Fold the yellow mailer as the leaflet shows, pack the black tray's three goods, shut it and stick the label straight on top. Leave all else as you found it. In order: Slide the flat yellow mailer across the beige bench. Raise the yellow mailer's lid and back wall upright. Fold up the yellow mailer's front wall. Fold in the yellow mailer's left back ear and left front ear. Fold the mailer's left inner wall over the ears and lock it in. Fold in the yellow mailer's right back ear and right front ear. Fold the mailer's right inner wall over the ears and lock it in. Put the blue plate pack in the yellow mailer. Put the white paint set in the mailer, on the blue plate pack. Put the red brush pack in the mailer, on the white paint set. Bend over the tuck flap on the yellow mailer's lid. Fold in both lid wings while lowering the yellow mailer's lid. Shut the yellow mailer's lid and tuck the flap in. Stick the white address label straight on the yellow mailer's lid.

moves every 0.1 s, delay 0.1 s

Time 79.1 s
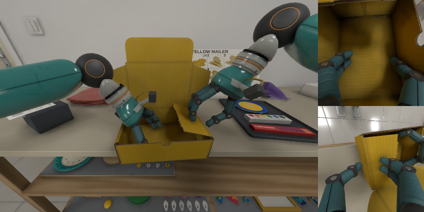C527 R533545315462593500407462501040t500471645i512528647m488528646e602516264 L498560313554584504499505400088t500553645i512452647m488445646e409518265 E500528

R495508501500500477500e485469528 Lt500495501i500498500m500506501
R497510500499500484500e488478520 Lt500496501i500496500m500505501
R499513500499500491500i500499500e494487511 Lt500498501i500496500m500504501
R500516500e499497502 Li500496500m500503501
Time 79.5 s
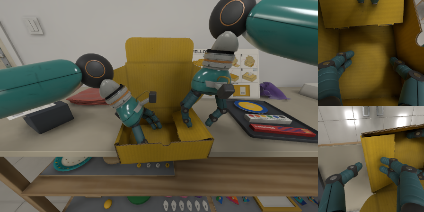C527 R532547315497600500400497500041t500471645i512530647m488527646e596503277 L499560313554584504499505400087t500553645i512453647m488446646e409518265 E500528

R502517500m500501501 Lt500499501
R503516499i500499500
R503516498m500499501 Lm500502500
R504515498i500499500
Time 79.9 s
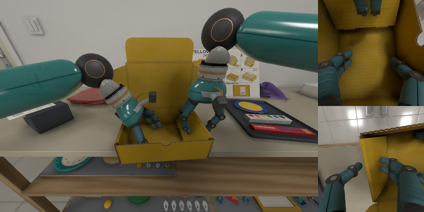C527 R532553315500600500400500500041t500471645i512529647m488530647e596503277 L499560313554584504499505400088t500553645i512449647m488446646e409518265 E500528

R504514499m500497500 Lt500500501i500499499
R503512499t500504500m500499500 Li500499500
Rt500505500i500499500
R501503500t500505500i500500499 Li500499500
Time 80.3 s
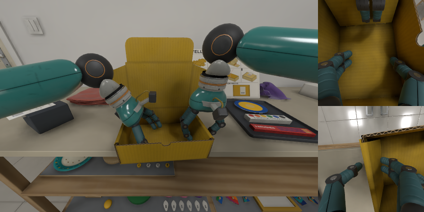C527 R533558314500600500400500500041t500471645i512529647m488530647e597506275 L499560313554584504499505400089t500553645i512449647m488446646e409518265 E500528

Rt500505500i500500499
Rt500505500i500500501
R501501501t500505500i500501500 Lm500501501
Rt500505500
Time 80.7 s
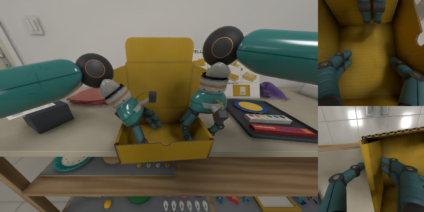C527 R533559314500600500400500500035t500478645i512529646m488531647e597506275 L499560313554584503499505400089t500553645i512448647m488446646e409518265 E500528

Rt500505500
Rt500505500
Rt500505500
Rt500505500
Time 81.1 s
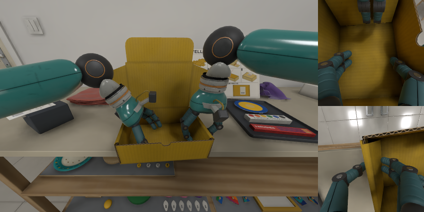C527 R533559314500600500400500500030t500484645i512530646m488531647e597506275 L499560313554584504499505400089t500553645i512448647m488446646e409518265 E500528

Rt500505500
Rt500501499m500498499
Rt500511494i500491498m500488497
Rt500522488i500481496m500478494
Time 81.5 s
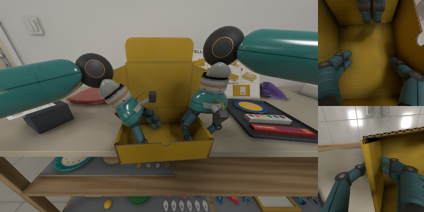C527 R534559314500600500400500500026t500488645i512530646m488532647e597506275 L499560313554584504499505400089t500553645i512448647m488446646e409518265 E500528

Rt500529482i500475492m500472491
Ri500478493m500475492
R500499501t500529482i500479493m500475491
R501497501500500500500t500527483i500483494m500479493
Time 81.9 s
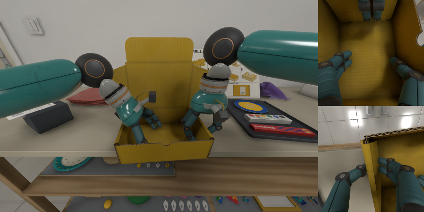C527 R534559314500600500400500501011t500493643i512520644m488522645e597506274 L498560313554584504499505400089t500554645i512448647m488446647e409518264 E500528

R500495501t500526484i500487496m500483495
R500494501
R501493501t500525485i500487496m500483495
R502494501i500485495m500481493
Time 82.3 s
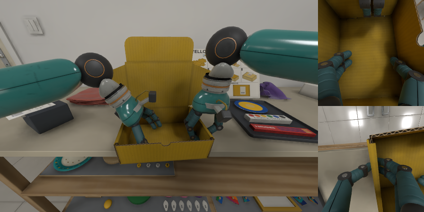C527 R535559314500600500400500500004t500497642i512517644m488519645e598506274 L498559313554584504499506400090t500554645i512448647m488447647e409518264 E500528

R503496501t500524484i500483494m500479492
R504497501t500524484i500481493m500478491
hold
hold
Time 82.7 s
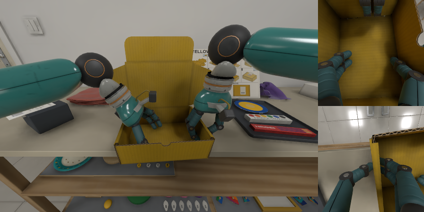C527 R536558313500600500400500500003t500499643i512519645m488520646e599505274 L499559313554584504498506400090t500554645i512448647m488447647e409518264 E500528

R502498502t500521486i500481493m500479492 L498509498501499501500
R501500502t500516490i500486494m500483494 L499501498500499500500t500502500i500497500m500498500
R500502501t500511494i500490497m500487496 L499491500499499495500t500509500i500491500m500493500
R500504500t500509496i500492498m500490497 L501480501498499488500t500512500i500488500m500489500
Rt500507497i500495499m500492498 L502473502495498482500t500510500i500490500
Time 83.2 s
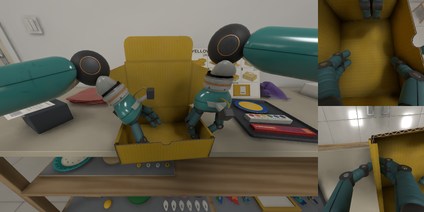C527 R536558314500600500400500500004t500498643i512518645m488520646e599505273 L498556313559581503500504400099t500558646i512443647m488443647e408518263 E500528

Rt500506497i500496499 L504472502493497478500t500507500
Rt500506497i500497499m500493498 L510475502494498475500
Rt500505498m500494498 L519478501496499474500t500501500
Ri500497499 L529483499498499474500
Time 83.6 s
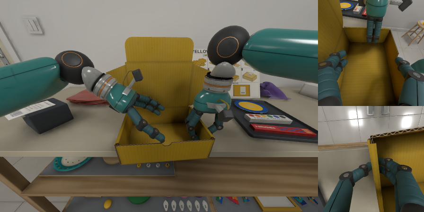C527 R536559314500600500400500500005t500497644i512519646m488521646e599505273 L501545314580560500503496400114t500566646i512435647m488436647e406522258 E500528

Rt500504498m500495498 L538488498500500476500
Ri500498499 L545493498502501480500
L548497497503501484500
Ri500497499 L544502497502501488500
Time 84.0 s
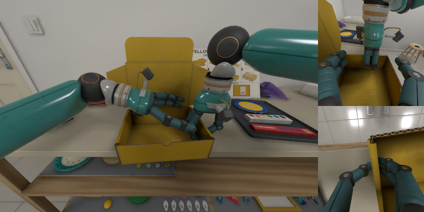C527 R536559314500600500400500500006t500497644i512519645m488521646e599505273 L520537313597526500501496400114t500566646i512435647m488435647e419533254 E500528

L536506497501500492500
Rt500504499m500494499 L525510498
L516513498500500499500
L508514498499500500500
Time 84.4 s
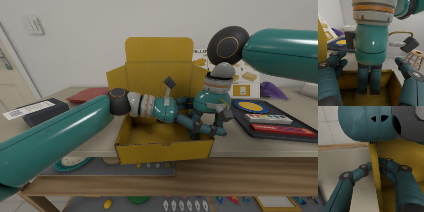C527 R536559314500600500400500500006t500497644i512519645m488521646e599505273 L534540313599516500500498400114t500566646i512435647m488435647e432537253 E500528

L502515498497500500500
L500514498497500500500
L499516498496499501500
L499516498
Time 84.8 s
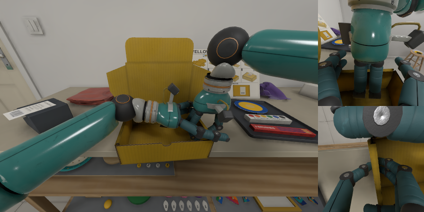C527 R536559314500600500400500500006t500497645i512519645m488521647e599506274 L536543312599514500500498400115t500566646i512435647m488434646e435538252 E500528

hold
Lm500503501
hold
Rt500507497i500495499m500492498 L498513500m500504501
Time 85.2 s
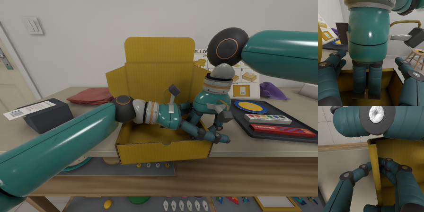C527 R536559314500600500400500501006t500497645i512519645m488521647e599506274 L536543312599515501501500400115t500566646i512435647m488433646e435538252 E500528

Rt500516491i500487496m500484495 L497506503493498500500
Rt500525483i500479491m500476490 L495498507494496500500m500505502
Rt500525482i500479491m500476489 L487490509496496500500m500503501
Rt500526482i500478490m500475489 L478483510498495500500
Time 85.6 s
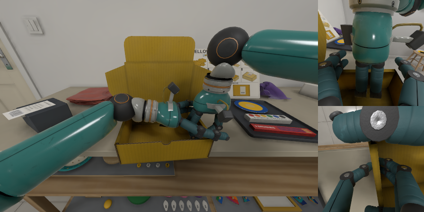C527 R536559314500600500400500500003t500498644i512518645m488520646e598506274 L535542314599516504504499400113t500566646i512435647m488438647e434538252 E500528

Rt500525483i500478491 L469482505499496499500m500499500
L462487501499498499500m500498500
L454493498498499500500m500497499e466497489
R501501502 L449497496498499501500
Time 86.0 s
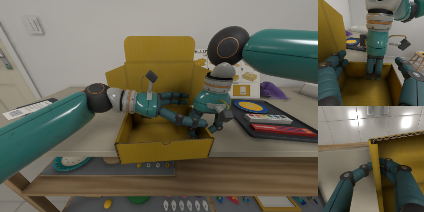C527 R536559314500600500400500500003t500499644i512518645m488520646e599506273 L520535315598516509509498400113t500566646i512435647m488436647e424538250 E500528

R503501505500501500500 L447500494497499501500
R506500509 L447500494496500502500
R510500513500502500500 L447501493495500503500
R512501518 L448502493495499503500
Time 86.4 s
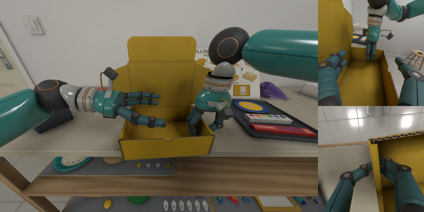C527 R538559317500600500400500501003t500499644i512518645m488520646e599505274 L497534313598519509511494401114t500566646i512435647m488435647e408535243 E500528

R515501521500503499500 L448501493496498504500
R517501523500503499500 L448498492497497505500t500496500i500504500m500504500
R517501524500503500500 L448495491498496507500t500488500i500511500m500512500
R516501523500503500500 L449493490499494509500i500511500m500512500
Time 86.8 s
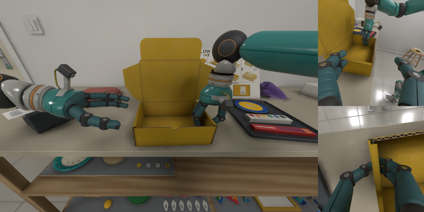C527 R545559326500600500400500505003t500499644i512518645m488520646e599503275 L473534309596527512515489402110t500564646i512437647m488437647e394531234 E500528

R513500518 L449490489500493511500t500491500i500511500m500512500
R509501512500501500500t500520488i500483494m500481493 L450488488501492513500i500511500m500512500
R504501506t500507496i500494498m500493498 L450487489501491513500t500496500i500511500m500512500
Rt500499500i500501500m500501500 L450487489501491513500t500495500i500511500m500512500
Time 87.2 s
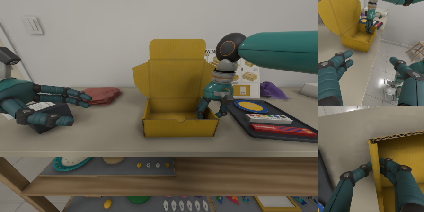C527 R549559333500600499400500508003t500498644i512518645m488520646e598501276 L454530304589541521526493404087t500554646i512449647m488450647e379520222 E500528

Rt500498500i500502500m500502500 L450487488501491513500t500493500i500512500m500512500
Rt500497500i500503500m500503500 L450487488502491514500t500491500i500512500m500512500
Rt500497500i500504500m500504500 L451487489502492514500t500491500i500512500m500512500
Rt500480500i500510501m500508500 L451487489501492513500t500491500i500511500m500505500
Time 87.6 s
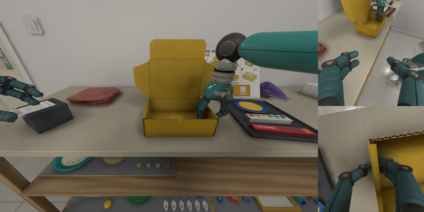C527 R549559333500600500400500508010t500495644i512521645m488523646e598501276 L428524298572560535542503409063t500545646i512465647m488466647e369505209 E500528

Rt500481501i500508501 L451487488501491513500t500490500i500505500m500505500
Rt500486501i500504501m500503500 L451488488502491513500t500489500i500504500m500504500
Ri500499500m500498500 L453488489502491513500i500501500m500501500
Ri500496500m500495500 L458489491501492512500t500492498i500508498m500507499
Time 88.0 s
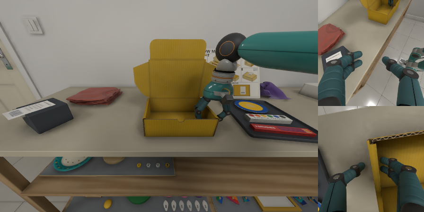C527 R549559333500600500400500508034t500478645i512528646m488529647e598501276 L409519294556570544551513415046t500535646i512472647m488472647e365494196 E500528

Rt500499500i500495500m500494500 L469492493500494509500t500496500i500501500m500501500
Rm500496500 L480496495500496506500t500492498i500506499m500506499
L490498498t500499500i500498500m500499500
Li500498500
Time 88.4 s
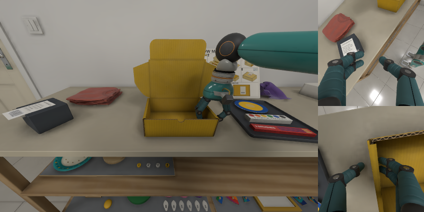C527 R549559333500600500400500508030t500476646i512523646m488523646e598501276 L394516290541577550556522420032t500526645i512477646m488476646e365490190 E500528

Lt500502501
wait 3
L500500499
hold
L500500499
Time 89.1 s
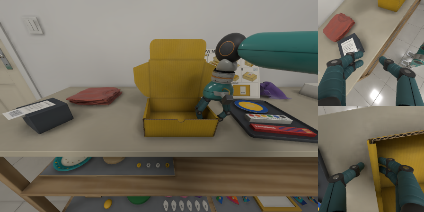C527 R549559333500600500400500508030t500476646i512523646m488523646e598501276 L394515290541577550556522420036t500527646i512474646m488475646e365490189 E500528

hold
hold
R499491499
R498481499
R497473500
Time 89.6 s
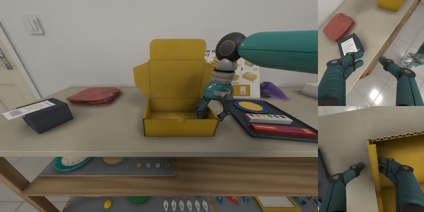C527 R549559333500600499400500508030t500476646i512523646m488523646e598500277 L394515290541577550556522420036t500527646i512474646m488475646e365490189 E500528

R498469500
R505467499
R514468498
R526472497
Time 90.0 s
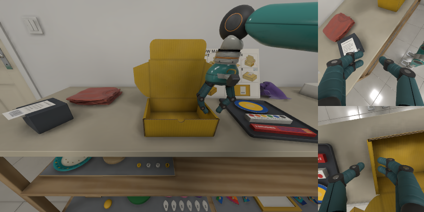C527 R549544333500600500400500508030t500476646i512523646m488523646e599495278 L394515290541577550556522420036t500527646i512474646m488475646e365490189 E500528

R538475497500499500500t500496500i500505500m500504500
R549481496500498500500t500487500i500513500m500513500
R557488495500498500500t500479500i500521500m500521500
R562494496500497500500t500475500i500525500m500526500
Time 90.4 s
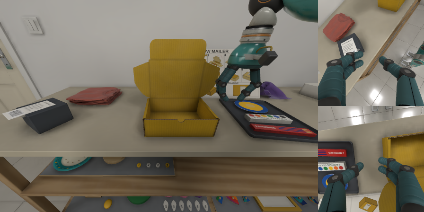C527 R565533332500600500400500507038t500472646i512527647m488527647e610488273 L394515290541577550556522420036t500527646i512474646m488475646e365490189 E500528

R563498497500496499500t500474500i500527500m500527500
R560501497500496499500t500473500i500524500m500524500
R554502497500496500500t500475499i500524499m500524499e520489480
R541502498500497500500t500484499
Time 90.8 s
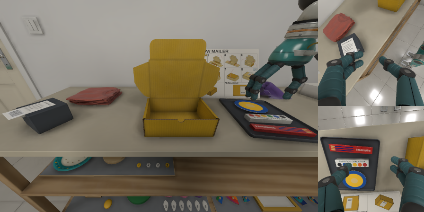C527 R592532330500600500400500501100t500441646i512558647m488558647e622484263 L394515290541577550556522420036t500527646i512474646m488475646e365490189 E500528

R526501499t500492499
R512500500i500503500
Rt500500501
Rt500501500
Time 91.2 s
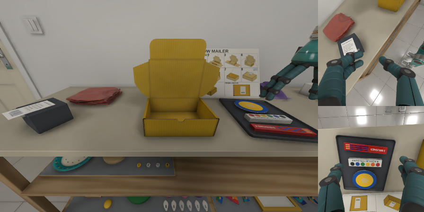C527 R605532330499600500400499499126t500424645i512574646m488574646e627482259 L394515290541577550556522420036t500527646i512474646m488475646e365490189 E500528

Rt500501500
hold
Rt500495497i500505498m500505498
Rt500486492i500514493m500514493
Rt500478485i500523487m500523487
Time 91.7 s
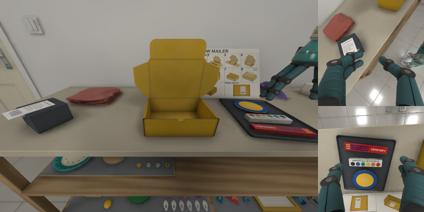C527 R605532330500600500400500499126t500424645i512575646m488575646e627481259 L394515290541577550556522420036t500527646i512474646m488475646e365490189 E500528

Rt500478483i500523484m500523484
Rt500485487i500516488m500516488
hold
hold
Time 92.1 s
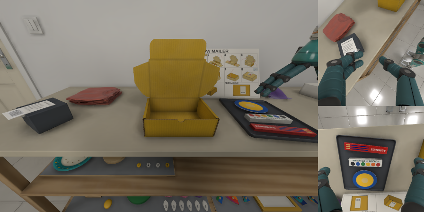C527 R605532330500600500400500499126t500401628i512599632m488599631e627481259 L394515290541577550556522420036t500527646i512474646m488475646e365490189 E500528

hold
B501500500
B509497500
B523492501
B536488501
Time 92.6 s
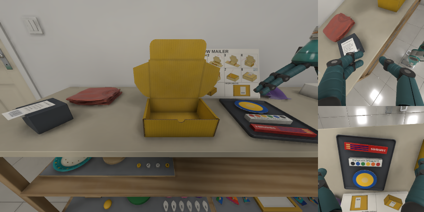C527 R605531330500600500400500499126t500398626i512602629m488601629e627482260 L394515290541576550556522420036t500527646i512474646m488475646e365490190 E500528

B543485501
B542486501
B532490500
B516495500
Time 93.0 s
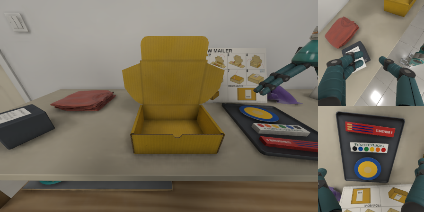C527 R605532330500600499400500499126t500398626i512602629m488601629e626481258 L394515290541577549556522420036t500527646i512474646m488475646e364490188 E500528

hold
hold
hold
hold
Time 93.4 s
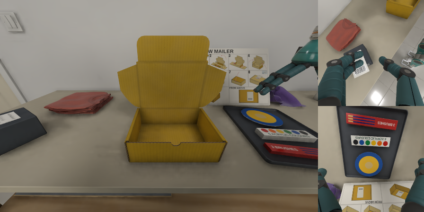C527 R605532330500600500400500499126t500398626i512602629m488601629e627482259 L394515290541577550556522420036t500527646i512474646m488475646e365490190 E500528

hold
hold
hold
R501508507t500506505i500493504m500493504
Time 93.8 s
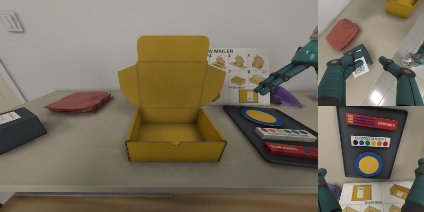C527 R605532330500600500400500499126t500398626i512602629m488601629e626482259 L394515290541577550556522420036t500527646i512474646m488475646e365490189 E500528

R503518516t500512510i500487508m500487508
R505528525t500512510m500487508
R506533530t500505504i500499500m500499500
R505535527501500500500t500507505i500494503m500493504
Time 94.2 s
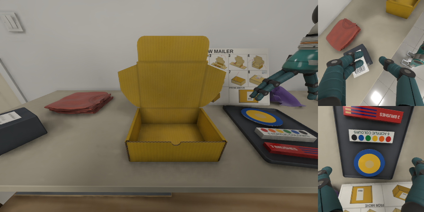C527 R607539336500600499400500499126t500408634i512592635m488591636e622485263 L394515290541577550556522420036t500527646i512474646m488475646e365490189 E500528

R504533522t500502502i500495504m500497503
R503531515t500503503m500495504
R501528508t500509505i500492505m500493504
R501522503t500501501i500498501m500498501
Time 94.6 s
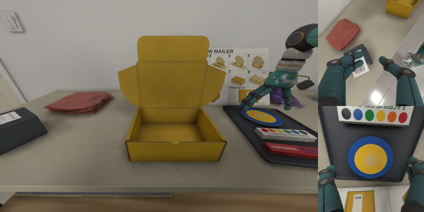C527 R608554346499600500400499499126t500412637i512587639m488587639e612490271 L394515290541577550556522420036t500527646i512474646m488475646e365490189 E500528

R500515501m500501500
R500508500
Ri500502499
hold
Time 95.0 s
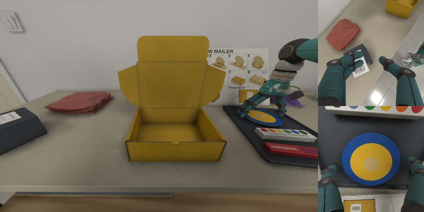C527 R608561347499600500400499499126t500414639i512585640m488585640e609493272 L394515290541577550556522420036t500527646i512474646m488475646e365490189 E500528

hold
R500500500
R500502500
R500505500
R500506500
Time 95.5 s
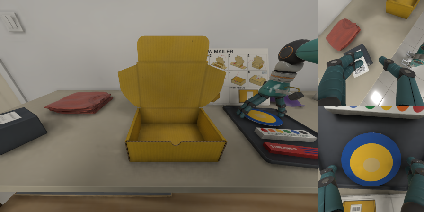C527 R609562346500600500400500499126t500413638i512586639m488587640e609494272 L394515290541577550556522420036t500527646i512474646m488475646e365490189 E500528

R500505500
R500506500
R500500500
Rt500502501m500499500
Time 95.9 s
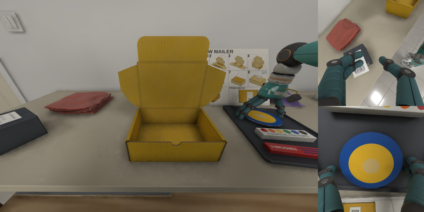C527 R608563347500600500400500499126t500412638i512586639m488587639e608494273 L394515290541577550556522420036t500527646i512474646m488475646e365490189 E500528

hold
hold
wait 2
R500500500500500501500t500505503i500496503m500496503
R500499500t500506504i500494504m500495504
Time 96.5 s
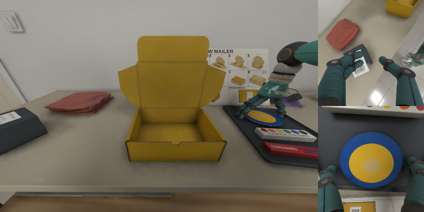C527 R608563347500600500400500499126t500412638i512586639m488586640e609494272 L394515290541577550556522420036t500527646i512474646m488475646e365490189 E500528

R500499499i500494504m500494504
R499499500t500506504i500493504m500493504
R500499500t500506504i500493504m500492504
Rt500506503i500493503m500493503
